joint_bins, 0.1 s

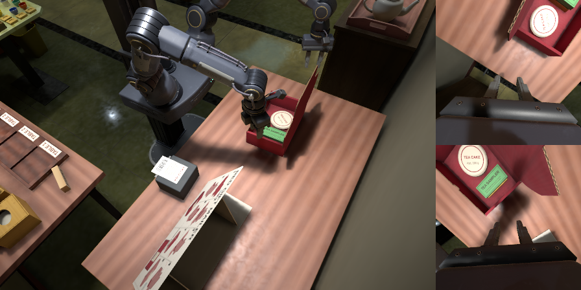R joints -5 32 1 89 -21 58 -38, 520 -190 176, 6 6 -100, 81 -59 1, 36. L joints 0 39 -3 76 -11 61 -63, 572 235 164, 7 -13 -99, -91 -42 0, 36. Torso joints 498. Base. Camera 739 -731 955, -33 45 -83, 86 50 -7

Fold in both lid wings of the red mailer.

134 138 133 109 127 139 100 82 127 138 133 113 125 139 111 84 128 128 128 128
